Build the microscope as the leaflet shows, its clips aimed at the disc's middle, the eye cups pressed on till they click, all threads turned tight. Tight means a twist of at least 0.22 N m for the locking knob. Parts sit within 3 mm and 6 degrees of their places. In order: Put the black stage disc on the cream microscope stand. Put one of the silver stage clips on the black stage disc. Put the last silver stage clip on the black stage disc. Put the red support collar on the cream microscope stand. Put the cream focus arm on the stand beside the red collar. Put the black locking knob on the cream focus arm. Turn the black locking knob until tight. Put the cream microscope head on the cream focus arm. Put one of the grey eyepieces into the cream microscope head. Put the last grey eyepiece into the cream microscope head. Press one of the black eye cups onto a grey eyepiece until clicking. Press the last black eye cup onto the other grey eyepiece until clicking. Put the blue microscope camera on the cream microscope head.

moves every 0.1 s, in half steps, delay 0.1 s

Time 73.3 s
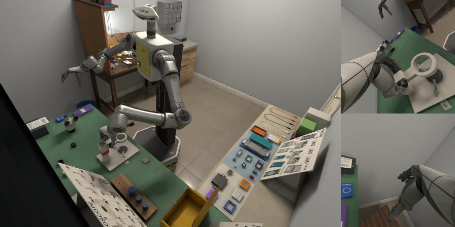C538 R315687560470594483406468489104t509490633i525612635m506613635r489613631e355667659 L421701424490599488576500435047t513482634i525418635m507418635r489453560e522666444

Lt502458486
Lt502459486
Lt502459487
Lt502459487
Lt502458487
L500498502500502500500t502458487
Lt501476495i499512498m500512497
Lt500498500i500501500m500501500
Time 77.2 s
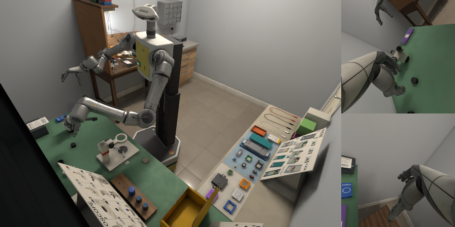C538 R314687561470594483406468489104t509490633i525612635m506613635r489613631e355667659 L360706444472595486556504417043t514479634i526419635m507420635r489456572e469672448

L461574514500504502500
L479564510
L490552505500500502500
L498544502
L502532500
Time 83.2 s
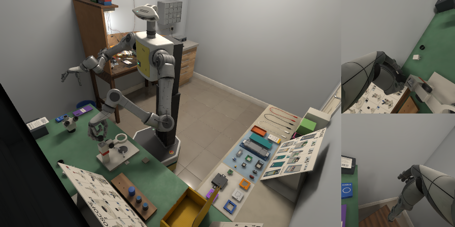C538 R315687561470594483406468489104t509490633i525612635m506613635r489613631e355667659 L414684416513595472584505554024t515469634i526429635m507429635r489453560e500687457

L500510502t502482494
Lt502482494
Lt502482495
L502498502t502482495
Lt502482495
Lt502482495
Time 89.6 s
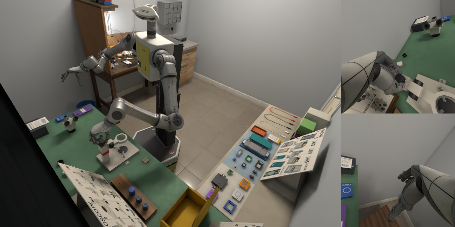C538 R315687561470594483406468489104t509490633i525612635m506613635r489613631e355667659 L415691417501600499600499505024t515470634i525431635m507429635r489456566e512675448

L500498502502598502500t501480494r500499497
L500498502502598502500t501483495i499506498m499508497
L500498502502584502500t500494498i500502499m500503499r500500501e446464470
L500498502502566502500t500501500i500499500m500499500
L500496502500540500500
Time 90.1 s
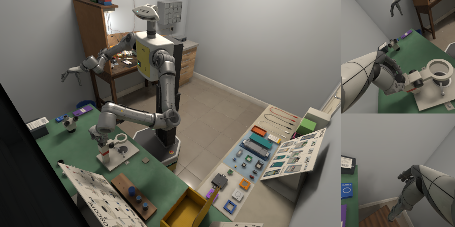C538 R315687560470594483406468489104t509490633i525612635m506613635r489613631e355667659 L415691417500600500573500432026t515472634i526430635m507429635r489456564e503664439

Li500499500m500499500
Lt500499500i500499500m500499500
Lt500501500i500497500m500497500
L500498504t500503500i500496500m500496500
hold
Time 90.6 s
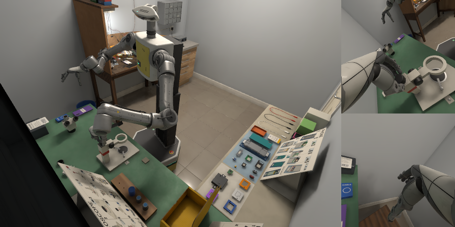C538 R315687561470594483406468489104t509490633i525612635m506613635r489613631e355667659 L415690417500600500569500428032t514474634i526427635m507426635r489456565e501663439

hold
L500498504m500499500r500501502
Lt500499500i500499500r500501504
Lr500500505
hold
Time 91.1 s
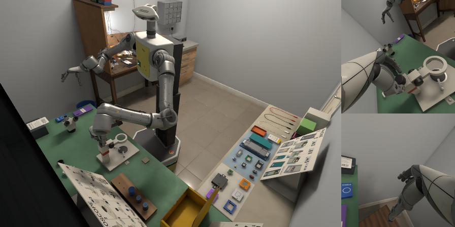C538 R315687561470594483406468489104t509490633i525612635m506613635r489613631e355667659 L414691417500600500569500427035t514476634i526424635m507424635r489457568e501663439

hold
L502498502500476500500
L502498502500448500500
L502498504500426502500
L500498504500410502500e546544533
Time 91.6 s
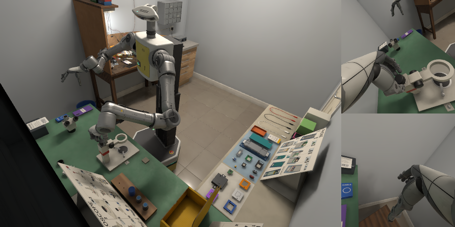C538 R315687560470594483406468489104t509490633i525612635m506613635r489613631e355667659 L414691417501600500585500448035t514475634i526424635m507424635r489456570e505665440

L500498502500404500500r500500501
L498498502498402500500i500499501e516550538
L498498502498402502500
L500498502498402502500e474554539
L502498502498402500500
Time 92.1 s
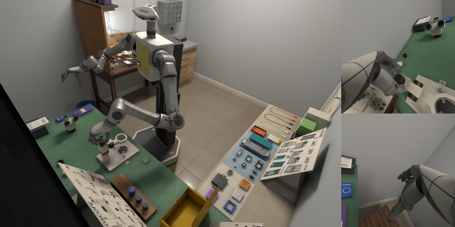C538 R315687561470594483406468489104t509490633i525612635m506613635r489613631e355667659 L414691417500600501590500543035t514475634i526423636m507424635r489456571e511680452

L500498502498404500500t500498500i500503500m500502500
L498496502498418498500t501494500i500506500m500505500
L498496502498436498500i500507500m500508500
L500498502498464498500t501495500i500507500m500505500
L502498502500492498500t500498499i500502499m500501499
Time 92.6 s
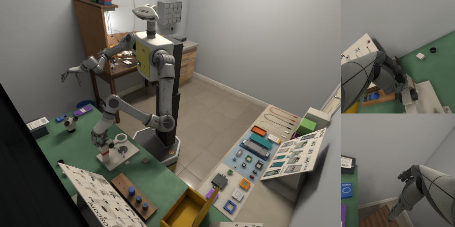C538 R314687561470594483406468489104t509490633i525612635m506613635r489613631e355667659 L414690417499600500545500589027t515472635i526430636m507428636r489456571e499688457

L502498502500524498500t501491498i499504499m500504498r500500499
L502500502500550498500t501484495i498507497m499508496r500500497
L502498502500574500500t502481495i498509498m499509497
L502498502500590500500t502480494i499509497m500510497r500500497
L502498502500598502500t501481494m500509497r500500497
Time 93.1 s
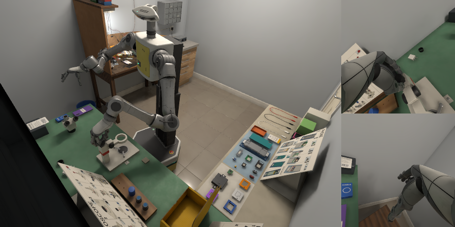C538 R315687561470594483406468489104t509490633i525612635m506613635r489613631e355667659 L414691417501600500583499556024t515470634i525431635m506428635r489456568e509682453

L502498502500600502500t501481494r500500497e535448466
L500498502500598502500t501481495r500500497
L500498502500598502500t501481495r500499497e490450461
L500498502502598502500t501481494r500499497
L498498502502596502500t501485496i499505499m500506498r500500498
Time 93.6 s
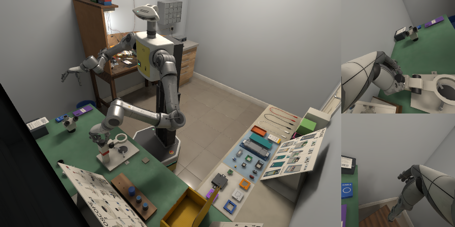C538 R315687561470594483406468489104t509490633i525612635m506613635r489613631e355667659 L415691417501600499595499468024t515470634i526432635m506429635r489455563e511667442

L498496502502584502500t500495499i500502500m500502500r500501501
L498496502502564502500t500499500i500499500m500499500r500501502
L498498504502536502500t500500499m500499500
Lt500500499i500499500m500498500
L498498504500502500500t500499500i500498500
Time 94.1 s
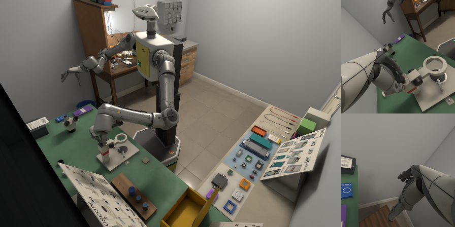C538 R315687560470594483406468489104t509490633i525612635m506613635r489613631e355667659 L415691417499600501569501428028t515474634i526431635m506428635r489456564e503661438

Lt500501500i500496500m500496500
L500496502t500501500i500496500m500497500
L500498502500496500500t500501500
L500498502500476500500
L500498502500452500500e528524517
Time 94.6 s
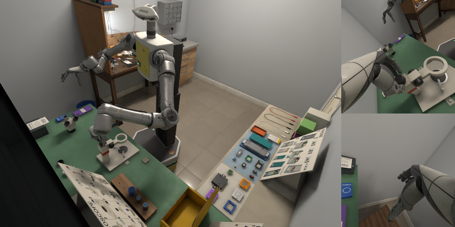C538 R314687561470594483406468489104t509490633i525612635m506613635r489613631e355667659 L414691417500600501574500433034t514476634i526426635m506424635r489456564e504662438

L502498502500428500500
L502498504500410500500i500499500r500500501
L500498504498402500500i500498500r500500503e538544536
L500498502498402502500r500500504
L500498502498402502500r500500505e498554538
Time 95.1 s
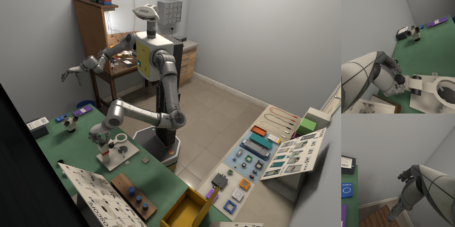C538 R315687561470594483406468489104t509490633i525612635m506613635r489613631e355667659 L414691417500600501600500508035t514476634i526425635m506424635r489456567e515672446

L500498502498404500500i500499500m501499500
L498498502498402500500r500500503
L498498500498404500500t500498500i499501500m500501500
L500498502498418498500t501494500i499505500m500505500
L500498502498438498500t501491500i500508500m500509500
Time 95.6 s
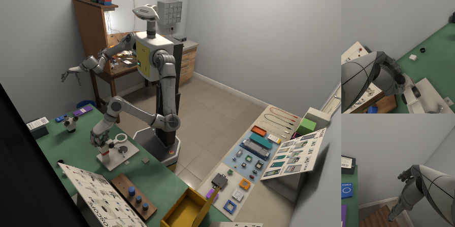C538 R315687561470594483406468489104t509490633i525612635m506613635r489613631e355667659 L414691417499600501558500581032t515474634i525425635m507425635r489456571e504684454

L500498502498464498500t500499500i500501500m500501500
L502498502500492498500t500494499i500500499m500502499r500500499
L502498502500522498500t501486496i499503499m500505497r500500497
L502498502500550498500t502480494i499507498m500509496
L502498502500574500500t501482495r500500497
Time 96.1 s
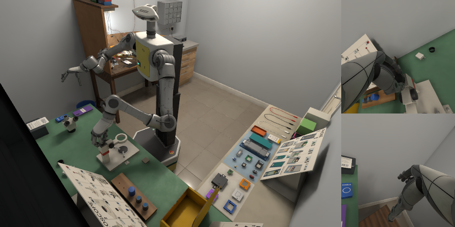C538 R315687561470594483406468489104t509490633i525612635m506613635r489613631e355667659 L414691417500600500560500580025t515469634i525429635m507427635r489456569e504684454

L502498502500590500500t501481494i499508498m499510496r500500497
L502498502500598502500t501482495m499510497r500500497e547452471
L500498502500600502500t501482494r500500497
L500498500500598502500t501481494r500499497
L500498500500598502500t501481494i499506498r500499497e488450463
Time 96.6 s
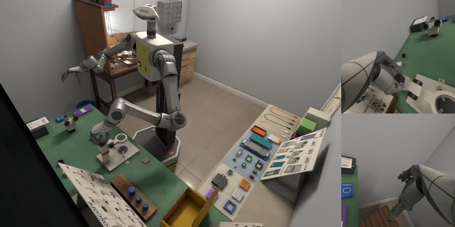C538 R315687561470594483406468489104t509490633i525612635m506613635r489613631e355667659 L415691417501600500600499504024t515470634i525431634m506429635r489456564e515670445

L500498502502598502500t501480494r500499497
L498496502502596502500t501485496i500504499m500506498
L498496502502584502500t500495499i500501500m500502499r500500501
L498496502502564502500t500499500i500499500m500499500
L498496504500536502500t500501500
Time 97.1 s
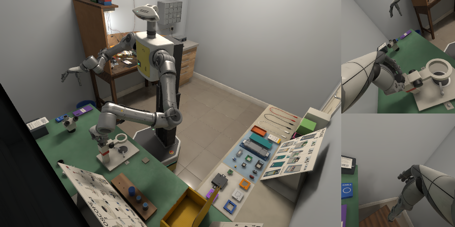C538 R315687560470594483406468489104t509490633i525612635m506613635r489613631e355667659 L415691417500600500573500432026t515472634i525430634m506428635r489455563e505660437

L498496504500514500500i500499500m500499500
Li500499500m500498500
Lt500500499i500497500m500497500
L500498502500496500500
L500498502500476500500
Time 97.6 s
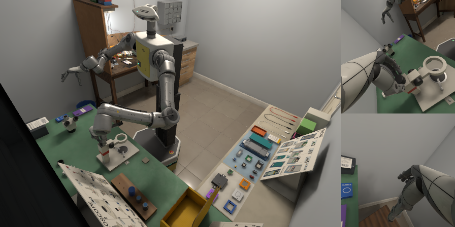C538 R315687561470594483406468489104t509490633i525612635m506613635r489613631e355667659 L414691417500600500570500428032t514475634i525427634m506425635r489455563e503660437

L500498502500450500500e532524517
L500498504500426500500
L500498504500410500500
L500498502498404502500e540542536
L500498502498402502500
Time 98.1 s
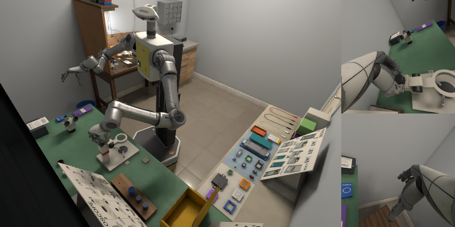C538 R315687561470594483406468489104t509490633i525612635m506613635r489613631e355667659 L414691417501600501599500489032t515474633i525427634m506425635r489455563e515667443

L500498502498402502500t500501500i500499500r500501503e500554536
L500498502498402500500t500501501i500498501r500501505
L500498502498402500500i500498501m501499501r500501505
L498496502498404500500t500500501m501500501r500500505
L500498504498418498500t501496500i500503500m501504500
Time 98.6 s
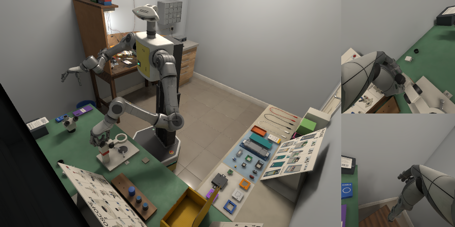C538 R315687561470594483406468489104t509490633i525612635m506613635r489613631e355667659 L414691417499600501569500572035t514475634i525425635m507424635r489457569e509681452

L500498504498436498500t501494500i500507500m500505500
L500498502500464498500t501494500m500505500
L502498502500492498500t501495500m500500499
L502500502498524498500t500495499i500501500m500503499
L502500502498550498500t501488496i499504498m500507497r500500498
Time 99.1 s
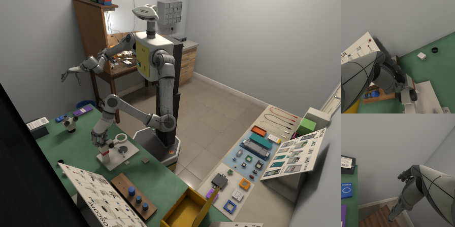C538 R314687561470594483406468489104t509490633i525612635m506613635r489613631e355667659 L414691417500600500551500586026t515471635i526429636m507427635r489456571e504683453

L502500502500574500500t502481494i499508497m499511497r500500497
L502500500502590500500t502481494i499509497m499511496r500500497
L502498500500598502500t501481495r500500497e547450473
L502498502500598502500t501481494r500500497
L502498500500598502500t501481494i499507498r500500497e510446465
